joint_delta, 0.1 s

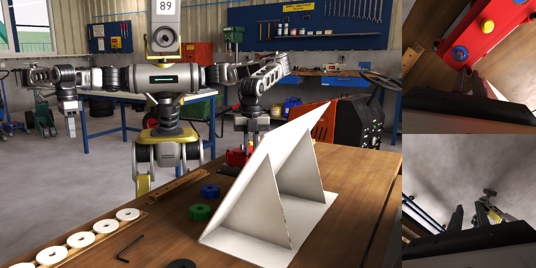R joints 110 82 -101 126 -83 95 -73, 330 -330 132, 1 0 -100, -89 -45 -1, 28. L joints 107 50 -115 92 -80 79 30, 481 280 83, 0 0 -100, 14 99 0, 15. Torso joints 380. Base. Camera 1502 28 412, -96 8 -25, 9 100 -2

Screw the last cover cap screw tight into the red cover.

L519493471499515486776500 B500500500
